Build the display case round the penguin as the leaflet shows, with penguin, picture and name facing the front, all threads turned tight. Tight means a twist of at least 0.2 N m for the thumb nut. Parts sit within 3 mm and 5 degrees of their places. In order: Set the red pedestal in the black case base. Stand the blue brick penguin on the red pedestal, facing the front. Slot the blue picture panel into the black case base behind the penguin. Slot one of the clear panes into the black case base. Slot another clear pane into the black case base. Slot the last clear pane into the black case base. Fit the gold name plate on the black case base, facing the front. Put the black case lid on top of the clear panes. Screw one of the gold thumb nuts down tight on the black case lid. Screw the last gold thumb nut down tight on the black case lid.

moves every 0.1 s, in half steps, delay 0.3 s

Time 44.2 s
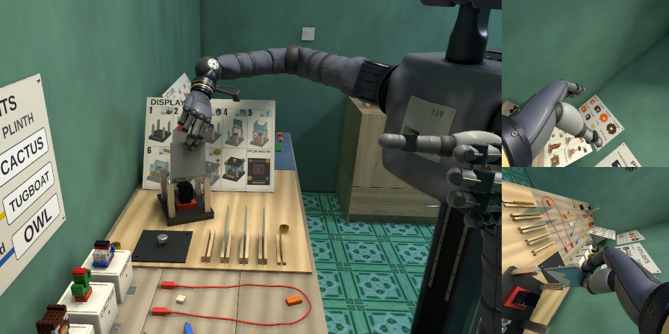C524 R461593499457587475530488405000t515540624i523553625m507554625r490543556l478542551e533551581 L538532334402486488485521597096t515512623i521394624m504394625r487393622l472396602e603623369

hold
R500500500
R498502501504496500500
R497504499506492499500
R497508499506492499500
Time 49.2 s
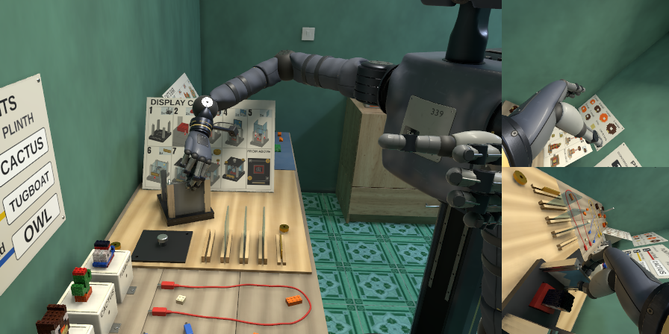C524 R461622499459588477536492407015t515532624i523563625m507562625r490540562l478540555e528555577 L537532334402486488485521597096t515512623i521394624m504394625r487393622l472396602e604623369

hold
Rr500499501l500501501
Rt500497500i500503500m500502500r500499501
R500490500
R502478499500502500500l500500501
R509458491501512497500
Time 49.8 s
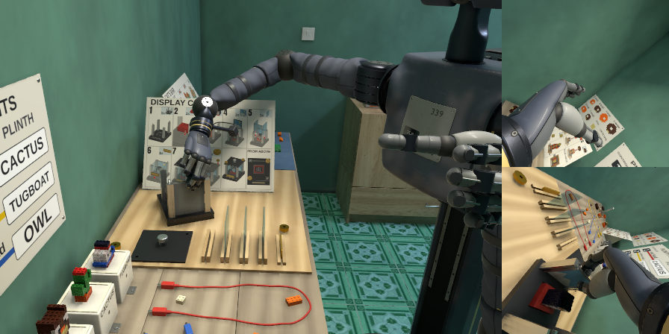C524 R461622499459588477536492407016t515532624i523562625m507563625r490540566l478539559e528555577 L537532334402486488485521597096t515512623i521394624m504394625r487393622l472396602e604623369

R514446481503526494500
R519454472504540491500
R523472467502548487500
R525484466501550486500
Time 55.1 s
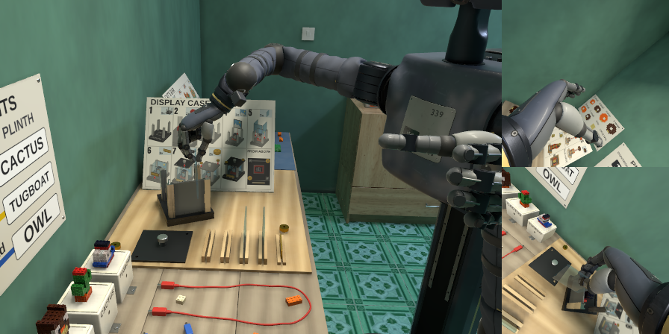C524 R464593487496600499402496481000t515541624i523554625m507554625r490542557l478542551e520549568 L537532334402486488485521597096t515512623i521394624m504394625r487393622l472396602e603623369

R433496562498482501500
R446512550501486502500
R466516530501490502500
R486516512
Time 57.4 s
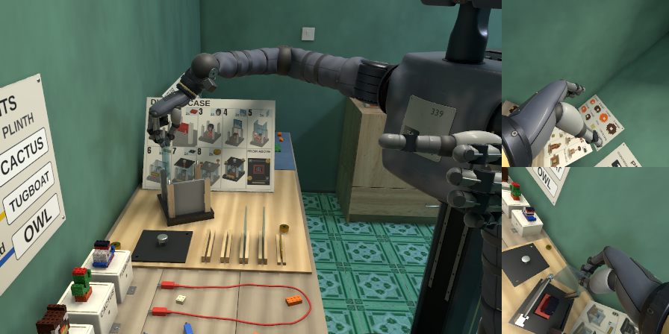C524 R444595505492600497409492460000t515541624i523554625m507554625r490542556l478542551e526551574 L537532334402486488485521597096t515512623i521394624m504394625r487393622l472396602e604623369

R500512500
R500510500
R500510500
R502510499t502521492i499490496m499489494r500501499
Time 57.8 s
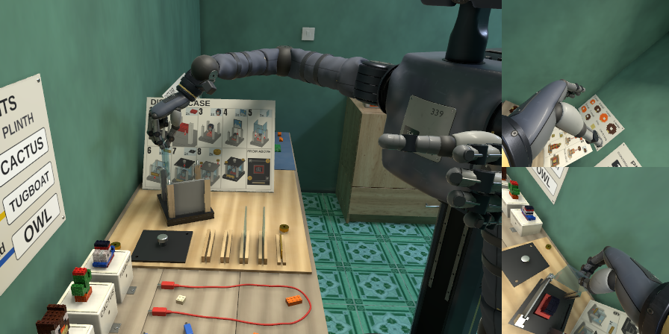C524 R444597505493600497408492460000t515541624i523554625m507554625r490542556l478542551e526552574 L537532334402486488485521597096t515512623i521394624m504394625r487393622l472396602e604623369

R500510500
hold
hold
hold
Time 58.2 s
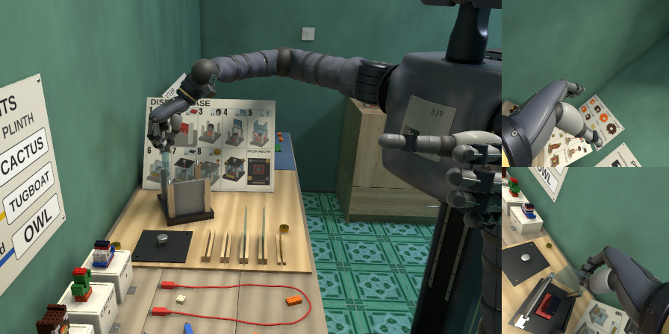C524 R444599505493600497409492460000t515541625i523554625m507554625r490543556l478542551e526552574 L537532334402486488485521597096t515512623i521394624m504394625r487393622l472396602e604623369

R502510499
R502526499
R500544500
R500554500
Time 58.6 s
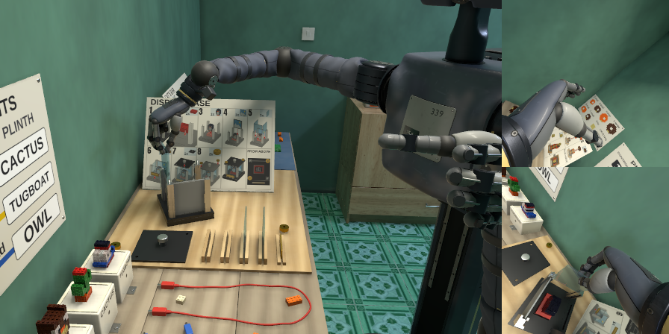C524 R444600505492600497408492460000t515541625i524554625m507554625r490543556l478542551e526552574 L537532334402486488485521597096t515512623i521394624m504394625r487393622l472396602e604623369

R500560500
R500558500
R502550499e496506497
R502540499e495504496
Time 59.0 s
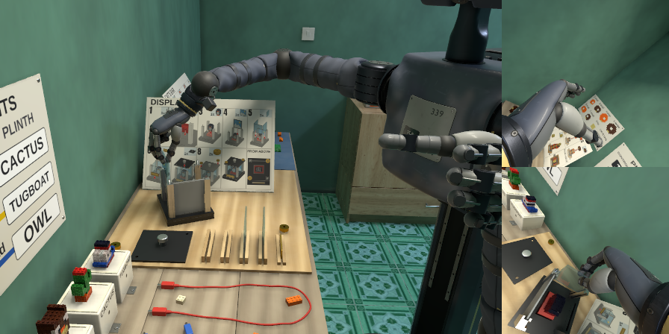C524 R444610505493600497408492461000t515541625i524554625m507554625r490543556l478542551e525555574 L537532334402486488485521597096t515512623i521394624m504394625r487393622l472396602e604623369

R502526499e496502497
R502516499
R502506499
R502502499
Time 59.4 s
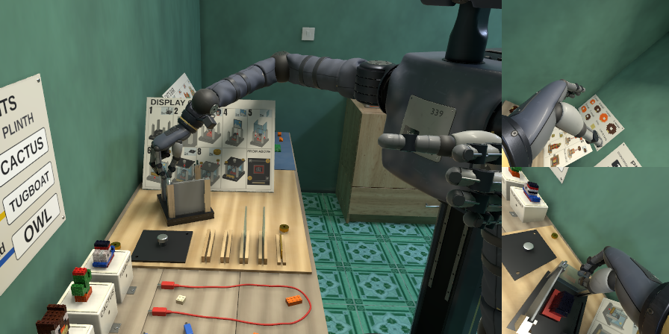C524 R444620505493600497408492461000t515541625i524554625m507554625r490543556l478542551e524556573 L537532334402486488485521597096t515512623i521394624m504394625r487393622l472396602e603623369

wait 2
Rt501511496i499495498m499494497
Rt501500500i500500501m500499500
Rt500498500i500501500m500501500
Rt500497500i500503500m500503500
Rt500497499i500504499m500504499
Rt500493499i500508499m500507499r500499502l500499501
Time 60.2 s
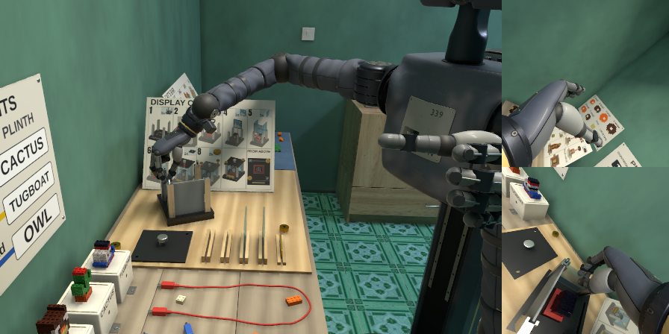C524 R444621505493600497408492461001t515539625i524556626m507555626r490543556l478542551e524556573 L537532334402486488485522597096t515512623i521394624m504394625r487393622l472396602e603623369

Rt500494500i500504500m500505500r501497503l501497503
Rm499503500r500499505l501498505
Rr500499504
Rr500501505
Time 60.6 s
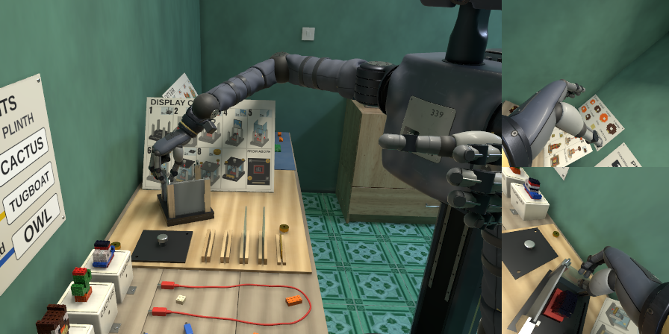C524 R444621505493600497409492460012t515534624i524561625m507561625r490542557l478541551e524556573 L537532334402486488485521597096t515512623i521394624m504394625r487393622l472396602e603623369

Rr500499505l500501503
hold
Rr500500502l500500502
Rr500500501l500500501
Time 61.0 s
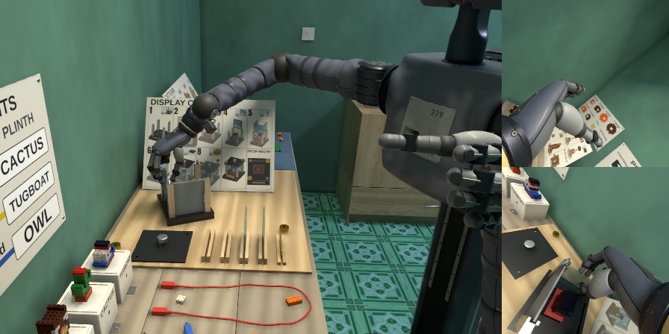C524 R444621505493600497409492460016t515531625i524562626m506562625r490541562l479539556e524556573 L537532334402486488485521597096t515512623i521394624m504394625r487393622l472396602e603623369

hold
R500494500t500498500i500503500m500502501l500500501
R500482500
R504462498m500502500
R507440496501500502500l501499501
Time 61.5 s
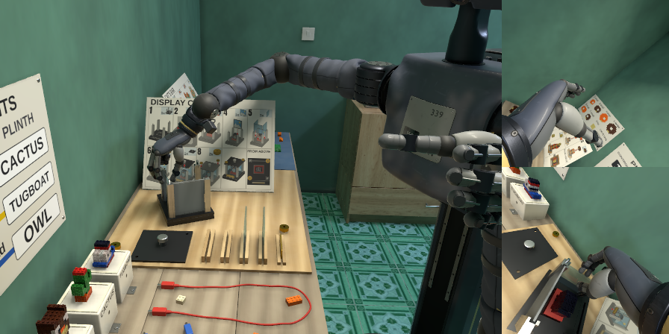C524 R444621505493600497408492460016t515531625i524562626m506562625r490540566l478540558e524556573 L537532334402486488485521597096t515512623i521394624m504394625r487393622l472396602e603623369

R525440479505506502500
R557460455513514502500
R579486436518518504500
R586506432519520506500
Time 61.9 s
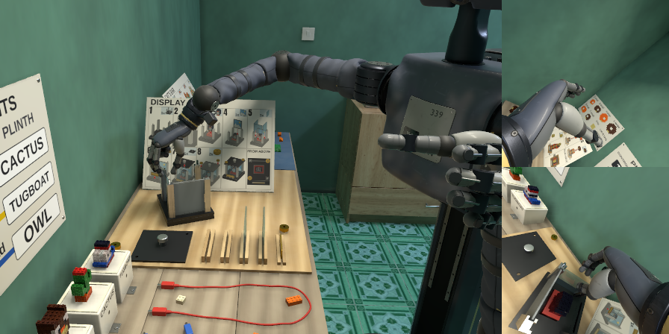C524 R445612505492600498408491461020t515530625i524565626m506564625r490540566l479539560e525554574 L537532334402486488485521597096t515512623i521394624m504394625r487393622l472396602e603623369

R588516431519522506500e451494445
R588518431521522505500
R587518429520520503500
R589522429521520500500
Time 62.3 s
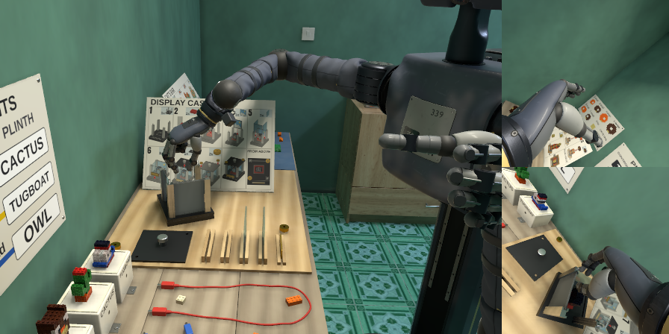C524 R462610492489599511404492473020t515530625i524565626m506564625r490540566l479539560e519554567 L537532334402486488485521597096t515512623i521394624m504394625r487393622l472396602e603623369

R589520429521522500500e437506373
R589520430521522500500e444506357
R582522434521520500500e457498355
R571524443520518498500e475486363 Le503498501
